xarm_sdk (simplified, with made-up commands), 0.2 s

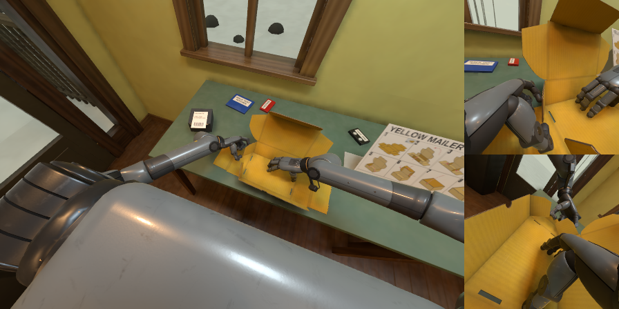R 458 -89 16, 2 3 -100, 15 99 4, 96, tips 17 -14 121, 29 106 123, 6 107 124, -18 107 121. L 492 106 37, -12 -70 -71, -98 18 -1, 28, tips 17 -17 107, 27 -77 109, 6 -44 75, -13 -40 67. Base. Head 21 60. Camera 106 25 697, 47 18 -87, 36 -93 0
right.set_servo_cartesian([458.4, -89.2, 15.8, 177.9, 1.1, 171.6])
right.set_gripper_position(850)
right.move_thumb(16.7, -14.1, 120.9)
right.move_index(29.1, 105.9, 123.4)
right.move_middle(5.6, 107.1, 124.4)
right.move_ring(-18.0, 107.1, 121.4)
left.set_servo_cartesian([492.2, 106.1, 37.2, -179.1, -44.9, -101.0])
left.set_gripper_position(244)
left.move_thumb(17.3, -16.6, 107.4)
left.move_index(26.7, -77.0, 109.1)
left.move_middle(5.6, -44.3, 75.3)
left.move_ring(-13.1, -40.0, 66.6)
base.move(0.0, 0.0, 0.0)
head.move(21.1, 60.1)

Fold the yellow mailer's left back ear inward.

right.set_servo_cartesian([456.2, -92.0, -1.3, 178.9, 0.2, 172.2])
right.set_gripper_position(787)
right.move_thumb(13.8, -7.4, 122.1)
right.move_index(29.5, 106.2, 123.9)
right.move_middle(5.6, 103.0, 126.4)
right.move_ring(-17.9, 107.1, 121.4)
left.set_servo_cartesian([475.2, 69.8, 38.7, -179.7, -45.2, -100.6])
left.set_gripper_position(241)
left.move_thumb(18.0, -16.8, 107.4)
left.move_index(26.7, -75.8, 108.5)
left.move_middle(5.6, -43.9, 75.3)
left.move_ring(-13.4, -39.9, 66.0)
